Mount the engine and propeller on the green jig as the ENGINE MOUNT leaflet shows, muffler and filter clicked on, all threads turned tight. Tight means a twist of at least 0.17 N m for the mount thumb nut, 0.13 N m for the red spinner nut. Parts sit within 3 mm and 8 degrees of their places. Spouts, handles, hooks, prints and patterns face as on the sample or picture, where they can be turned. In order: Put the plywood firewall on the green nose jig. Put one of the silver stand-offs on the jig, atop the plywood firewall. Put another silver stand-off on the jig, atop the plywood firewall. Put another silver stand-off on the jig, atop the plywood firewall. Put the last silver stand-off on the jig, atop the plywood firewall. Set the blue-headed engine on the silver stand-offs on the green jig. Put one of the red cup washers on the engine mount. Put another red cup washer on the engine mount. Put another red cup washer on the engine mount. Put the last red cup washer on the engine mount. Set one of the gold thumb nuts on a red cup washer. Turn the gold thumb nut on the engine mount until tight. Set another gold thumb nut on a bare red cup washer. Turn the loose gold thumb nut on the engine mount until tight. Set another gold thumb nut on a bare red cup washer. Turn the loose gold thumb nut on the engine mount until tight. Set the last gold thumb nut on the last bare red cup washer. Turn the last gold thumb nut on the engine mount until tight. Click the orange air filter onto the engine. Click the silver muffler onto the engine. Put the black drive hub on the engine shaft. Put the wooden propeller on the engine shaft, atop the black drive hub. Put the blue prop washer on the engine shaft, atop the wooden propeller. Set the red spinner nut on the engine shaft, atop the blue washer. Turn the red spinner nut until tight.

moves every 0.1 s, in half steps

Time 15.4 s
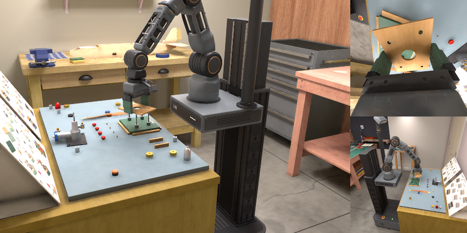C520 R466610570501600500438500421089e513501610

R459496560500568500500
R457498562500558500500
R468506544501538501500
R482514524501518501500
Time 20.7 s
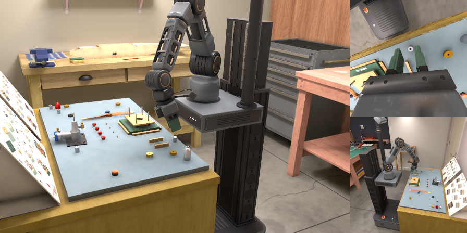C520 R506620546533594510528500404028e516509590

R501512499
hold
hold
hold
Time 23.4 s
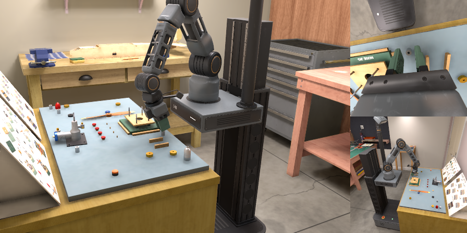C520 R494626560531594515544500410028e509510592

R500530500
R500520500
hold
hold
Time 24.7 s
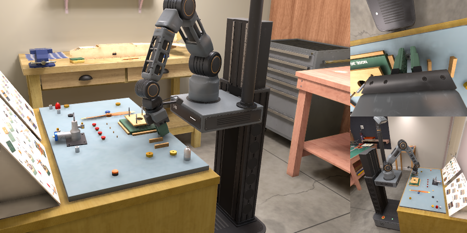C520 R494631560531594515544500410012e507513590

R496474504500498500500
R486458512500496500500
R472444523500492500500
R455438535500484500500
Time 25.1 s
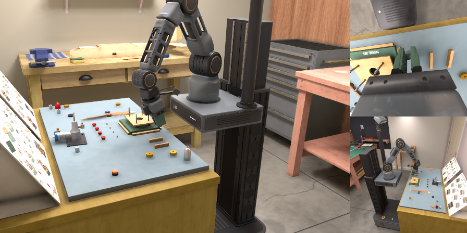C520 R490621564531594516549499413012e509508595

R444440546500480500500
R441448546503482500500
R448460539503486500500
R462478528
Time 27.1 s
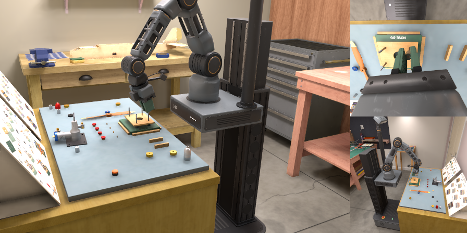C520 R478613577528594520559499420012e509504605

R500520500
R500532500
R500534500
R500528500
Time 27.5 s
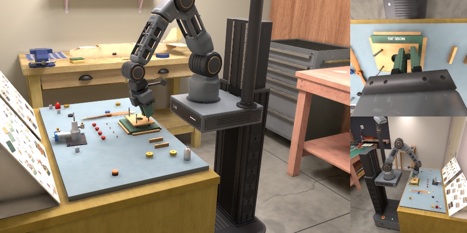C520 R478619577528594520559499420012e506507602

R500522500
R500518500
R500510500
hold
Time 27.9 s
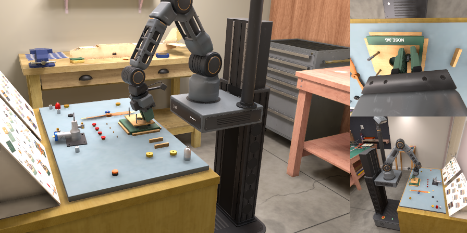C520 R478622577528594520559499420012e504508601

hold
R500502500500500500510
R500502500500500500509
hold
hold
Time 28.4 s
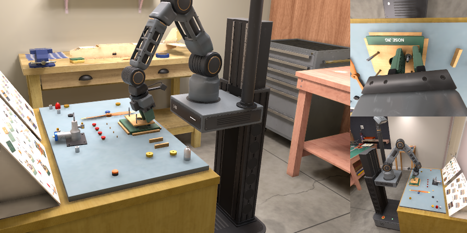C520 R478623577528594520559500420022e504508601

hold
hold
R499492499
R499482499
R493464493499500501500
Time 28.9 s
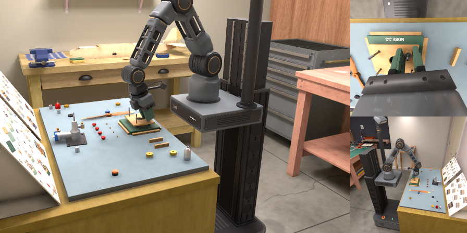C520 R478621576528594520559499420021e504508601

R481446482
R461444463499500504507
R441462443496500507500
R428484431493500510500
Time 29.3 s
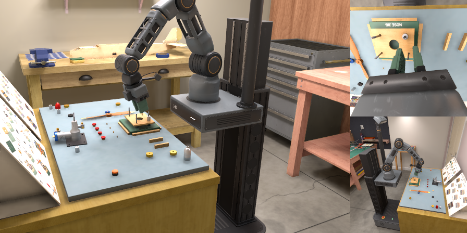C520 R470610569525595518559500420023e506507602

R422498425493500510500
R424504424492500511500
R424508424489500514500
R421508424489500514500
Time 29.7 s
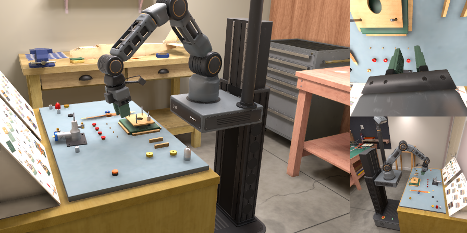C520 R454610552517598512559500420028e498515594

R421508424489500514500
R421508424489500514500
R421508424489500514500
R422510425492500511500
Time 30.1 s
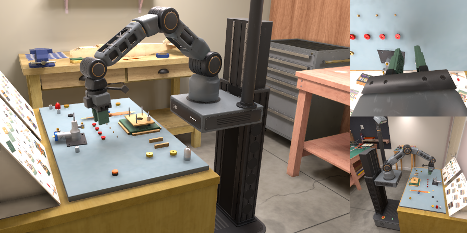C520 R437612535507600504559499420028e490527586

R422516425493500510500
R429528432495500509500
R442544445496500507500
R464548462
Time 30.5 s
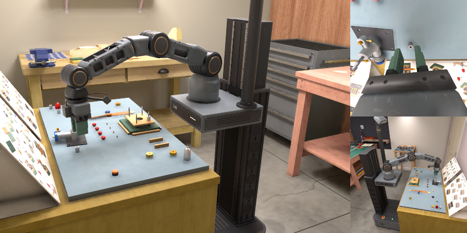C520 R423617521502600501559500420028e482550578

R483542481497500503500
R493526493
hold
hold
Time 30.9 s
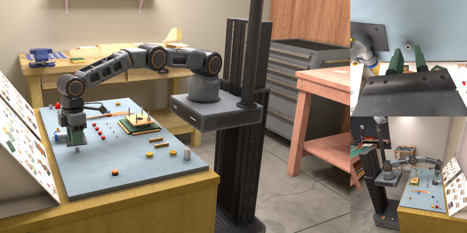C520 R421623518501600500559499420028e481559576

hold
hold
hold
R503510503
R504522504
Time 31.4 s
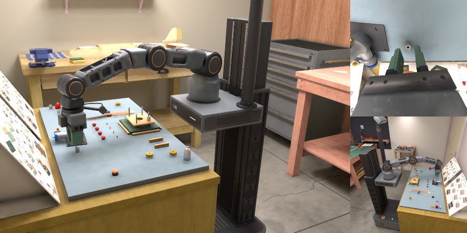C520 R421624518501600500559499420028e481558576

R503534503
R501538501
R501532501
R501520501
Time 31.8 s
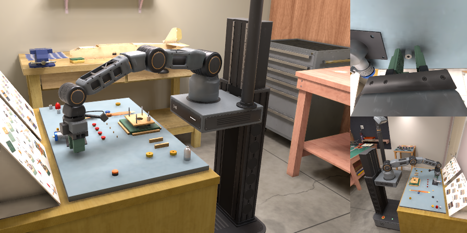C520 R421631519501600500559499420028e480561576

hold
hold
R499500499500500500472
hold
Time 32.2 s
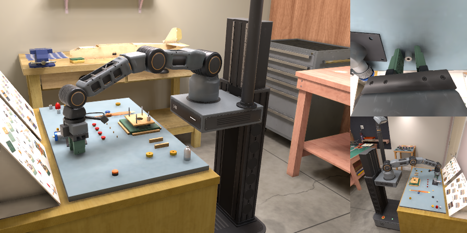C520 R421632519501600500559499420028e480561576

hold
hold
hold
hold
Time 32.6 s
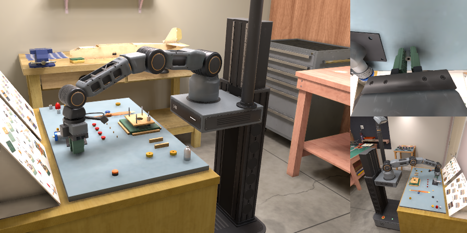C520 R421632519501600500559499420013e480562576

hold
hold
R501488501
R501474504
R509454511
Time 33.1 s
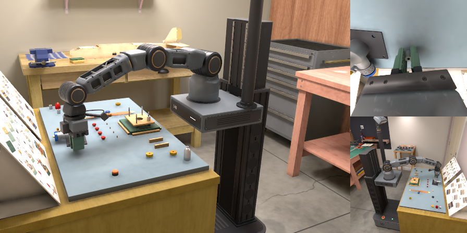C520 R422629519501600500559499420013e481559576

R520440522
R538438539
R553448557
R565464568
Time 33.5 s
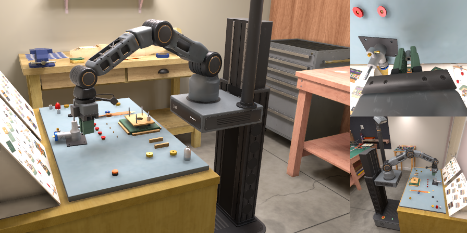C520 R430617529500600499559499420013e486537582

R569476572
R571482574
R569484575
R569486575
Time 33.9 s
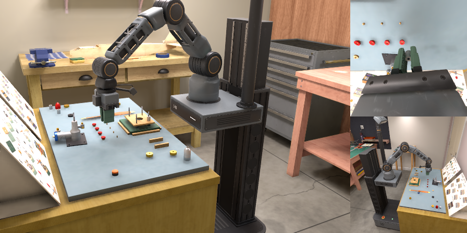C520 R445613545500600499559499419013e496518592

R569486572
R569486572
R566486572
R561488567
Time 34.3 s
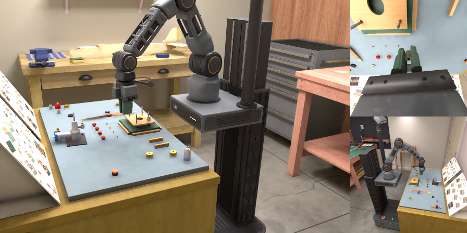C520 R459610561500600499559499419013e507506603

R553492557
R538500539
R520506522
R507506510
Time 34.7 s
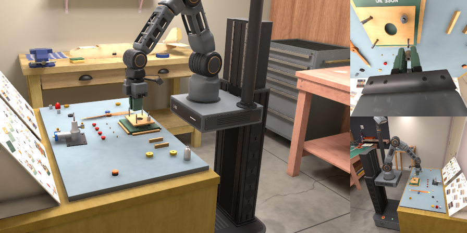C520 R466610568501600500559500419013e513501609

hold
hold
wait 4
R500506500
R500510500
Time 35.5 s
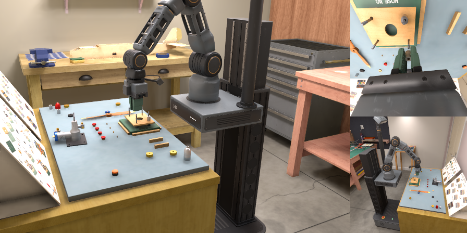C520 R466610568501600500559500419013e513502609

R500512500
R500512500
R500510500
R500508500
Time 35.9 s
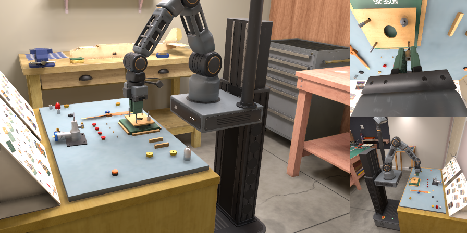C520 R466613568501600500559500419013e511502608

R500508500
R500512500
R500522500
R500532500
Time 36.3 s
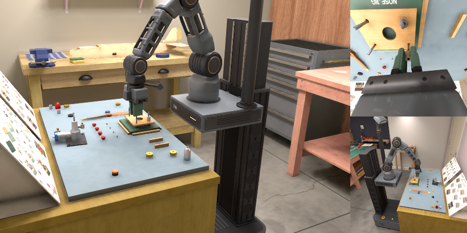C520 R466616568501600500559500419013e510504606

R500532500
R500528500
R500522500
R500518500
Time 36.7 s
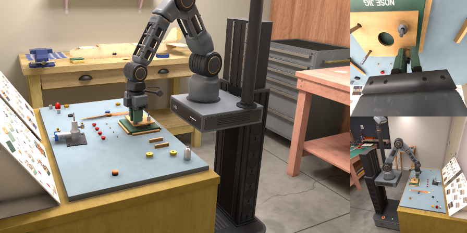C520 R466622568501600500559500419013e506506603

R500510500
hold
hold
R500502500500498500510
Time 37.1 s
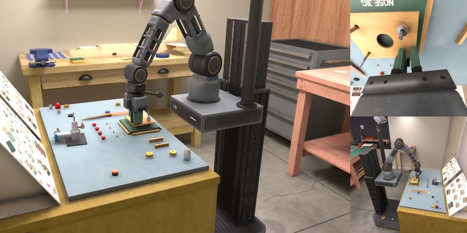C520 R466624568501600500559500419013e506506603

R500502500500498500509
R500502500500500500500
R500500500
R500492500
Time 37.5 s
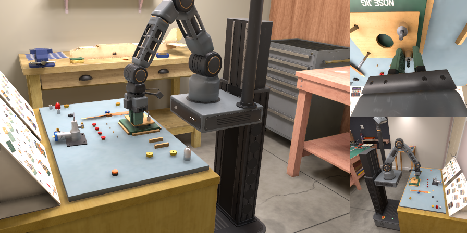C520 R466624568501600500560500420022e506507602

R500482500
R496462501500498500500
R490438507501494499500
R472430517503488497507
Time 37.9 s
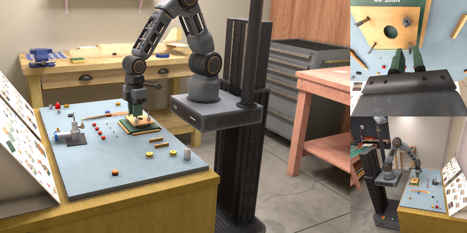C520 R464613569501600501562500422022e510503606

R447436529503480497500
R426454540504474496500
R416476547506470494500
R412492551508466494500
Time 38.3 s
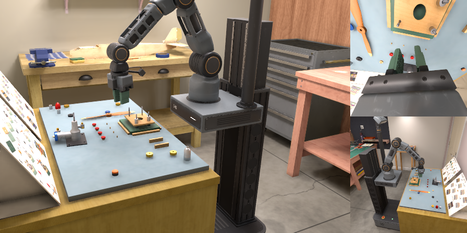C520 R448605578504600504577499436029e506504611

R409498551508460494500
R408500553511454494500
R408502553513450496500
R408502553513450496500
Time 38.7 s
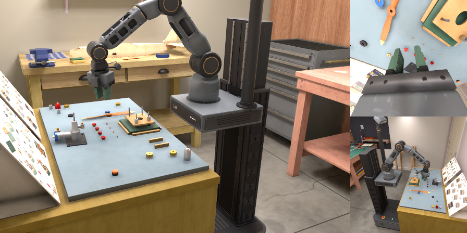C520 R428605589506599514594499466029e494510611

R408500553513448498500
R406500551513448498500
R405500550514452500500
R403502548513454501500
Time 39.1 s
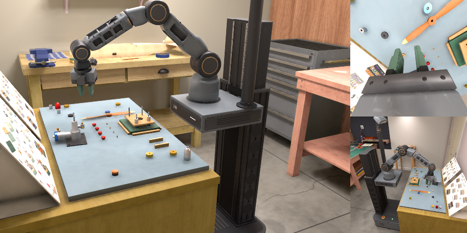C520 R407605600500597524600499503029e483520612

R403502546511456503500
R402502544509462503500
R403502543509466503500
R405514541507470504500
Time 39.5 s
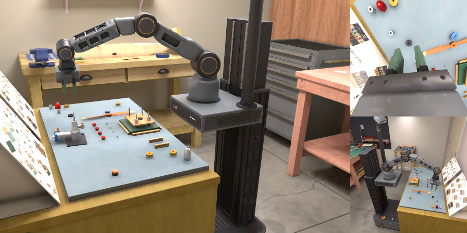C520 R386605610492595529595499530029e472533614

R410532538507474504500
R426552531506480503500
R449568518504486504500
R473566508501490504500
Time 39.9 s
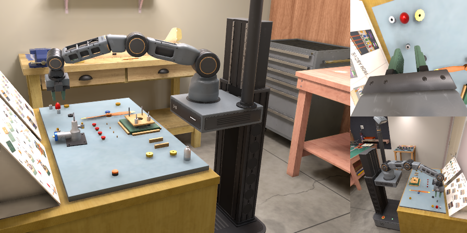C520 R373617616487594531590499543029e462553616

R487546502500494503500
R494526500
hold
hold
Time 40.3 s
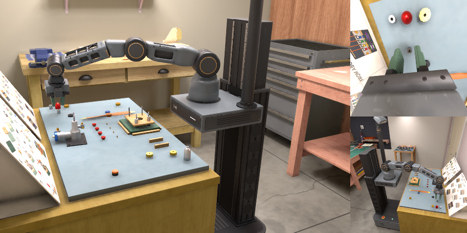C520 R372622616485594530590500544029e461558616

hold
hold
hold
R501512499
R501524499
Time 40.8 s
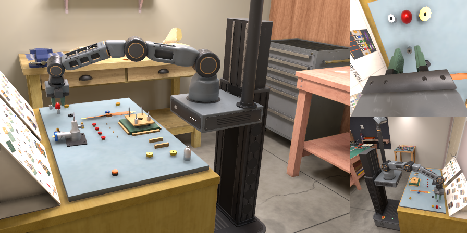C520 R372623616485594530590500544029e461558616

R500536500
R499538499
R500532500
R500520500
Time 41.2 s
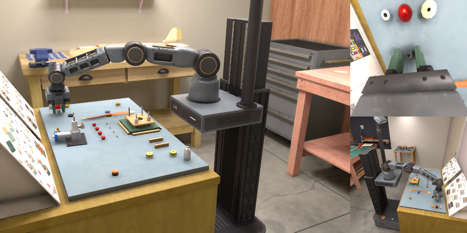C520 R372630616485594530590500544029e460562616

hold
hold
hold
R500500500500500500471
hold
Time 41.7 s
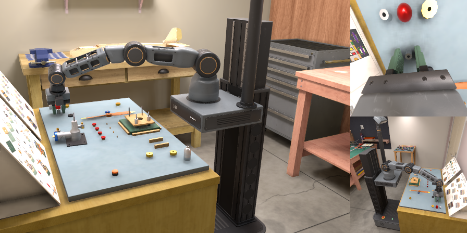C520 R372631616485594530590500544028e460563616

hold
hold
hold
hold
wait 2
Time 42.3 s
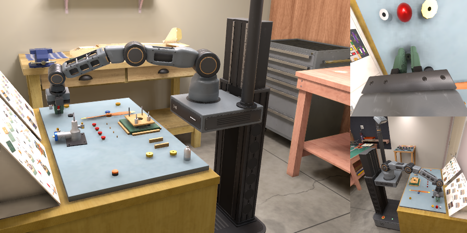C520 R372631616485594530590500544013e460563616

R500486500
R501468499
R514444494500502500500
R532428489500504500500
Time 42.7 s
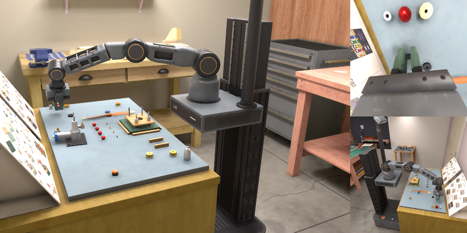C520 R373625615485594530590500544013e461557615

R559428479500508500500
R584446470501510499500
R600468466501512499500
R607482464499514499500
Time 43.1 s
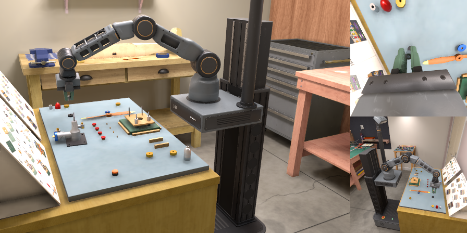C520 R389613610487594532593500537013e472532613

R607490464499516499500
R608492463501518499500
R608492463501518499500
R608492463499518499500
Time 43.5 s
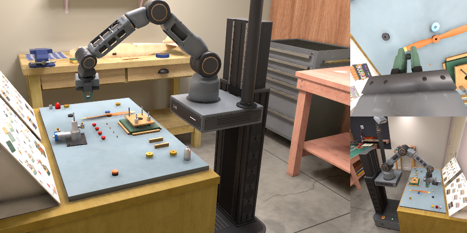C520 R413610602491594534597500526013e485518610

R607492461499518499500
R607492461500516497500
R605492463500512497500
R605494463500508500500
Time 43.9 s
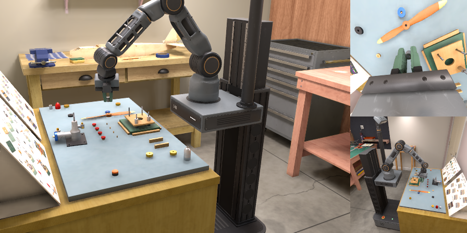C520 R436608595495594534599500515013e498508609

R600494463500506500500
R588498466500506497500
R562504476
R535510487
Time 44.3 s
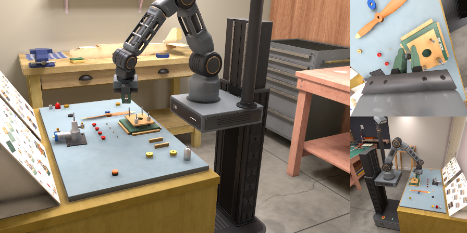C520 R455608588496594534599500511013e508504608

R514508494
hold
hold
hold
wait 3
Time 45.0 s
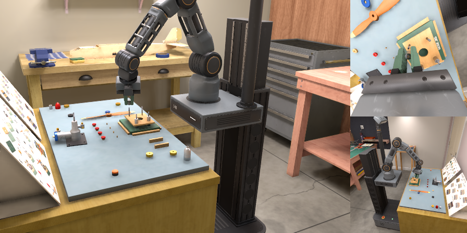C520 R457609588497594534599499511013e508504608

R500504503
R497508506
R496512507
R497512506
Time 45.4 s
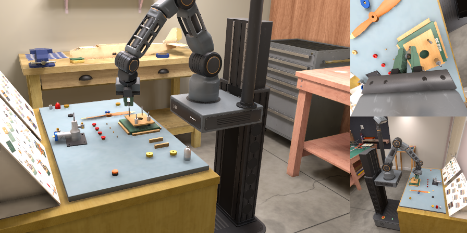C520 R456611589497594534599499511013e507504608

R500510503
R500510503
R500510500
R500510500
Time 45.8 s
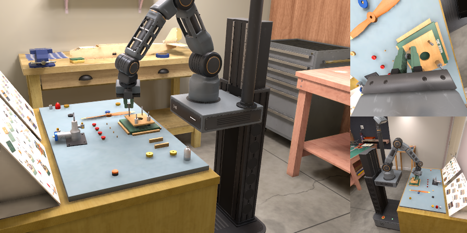C520 R456613589497594534599500511013e506505607

R500520500
R500532500
R500534500
R500528500
